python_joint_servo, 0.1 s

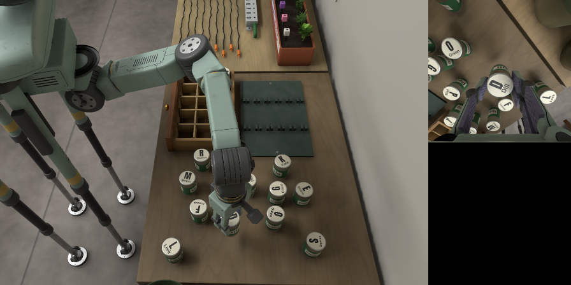R joints 10 111 88 83 70 94 -38, 558 -455 133, 0 0 -100, -83 -56 0, 46. Torso joints 562. Base. Camera 481 -780 930, 8 57 -82, 98 -19 -3
arm.servo_j([0.180, 1.931, 1.536, 1.444, 1.221, 1.645, -0.666])
arm.gripper.move(0.046)
torso.move(0.562)
base.move(0.000, 0.000, 0.000)

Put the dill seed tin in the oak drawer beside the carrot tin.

arm.servo_j([0.075, 1.970, 1.470, 1.513, 1.179, 1.683, -0.618])
arm.gripper.move(0.043)
